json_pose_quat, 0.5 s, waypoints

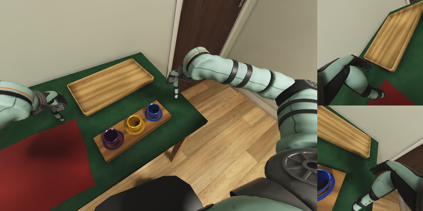R 487 -227 123, -9 10 -99, 99 -7 -10, 81, tips 13 -10 103, 18 89 104, 3 90 105. L 500 197 125, 0 0 -100, -100 0 0, 60, tips 13 -3 104, 17 -75 106, 4 -76 105. Base. Camera 148 -27 533, 54 -23 -81, -32 -94 5
{"right": {"position": [0.487, -0.227, 0.123], "rotation": [0.068, -0.731, -0.679, -0.003], "gripper": 0.081, "thumb": [0.013, -0.010, 0.103], "index": [0.018, 0.089, 0.104], "middle": [0.003, 0.090, 0.105]}, "left": {"position": [0.500, 0.197, 0.125], "rotation": [0.001, -0.707, 0.707, 0.000], "gripper": 0.060, "thumb": [0.013, -0.003, 0.104], "index": [0.017, -0.075, 0.106], "middle": [0.004, -0.076, 0.105]}, "base": [0.000, 0.000, 0.000]}

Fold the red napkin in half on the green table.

{"right": {"position": [0.498, -0.173, 0.150], "rotation": [0.004, -0.710, -0.704, 0.000]}, "left": {"position": [0.500, 0.198, 0.125], "rotation": [0.000, -0.707, 0.707, 0.000]}}
